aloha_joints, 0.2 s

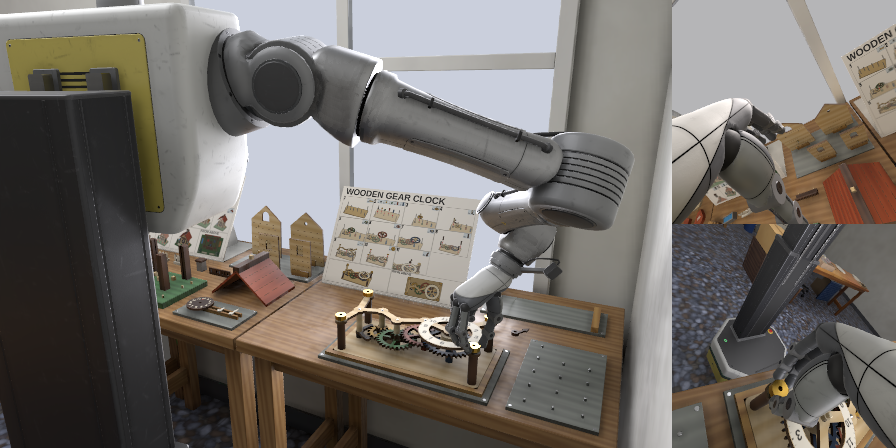R joints 7 72 -32 102 104 -80 -110, 357 -474 97, 0 0 -100, -55 84 0, 18, tips 16 35 134, 26 70 135, 7 68 136, -11 44 71. L joints 80 66 -89 123 47 -65 88, 649 201 370, 0 0 -100, -100 0 0, 104, tips 9 10 133, 25 -112 135, 6 -113 135, -11 -113 131. Torso joints 911. Base. Camera -565 -525 607, 90 32 -29, 33 -94 -2
[1.390, 1.156, -1.545, 2.140, 0.813, -1.140, 1.530, 1.00, 0.009, 0.010, 0.133, 0.025, -0.112, 0.135, 0.006, -0.113, 0.135, -0.011, -0.113, 0.131, 0.120, 1.265, -0.565, 1.772, 1.807, -1.391, -1.913, 0.17, 0.016, 0.035, 0.134, 0.026, 0.070, 0.135, 0.007, 0.068, 0.136, -0.011, 0.044, 0.071, 0.911, 0.000, 0.000, 0.000]

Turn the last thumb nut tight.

[1.390, 1.157, -1.545, 2.141, 0.813, -1.140, 1.530, 1.00, 0.009, 0.010, 0.133, 0.025, -0.112, 0.135, 0.006, -0.113, 0.135, -0.011, -0.113, 0.131, 0.096, 1.272, -0.545, 1.774, 1.825, -1.351, -1.866, 0.02, 0.017, 0.047, 0.130, 0.024, 0.063, 0.134, 0.006, 0.060, 0.133, -0.011, 0.044, 0.068, 0.911, 0.000, 0.000, 0.000]
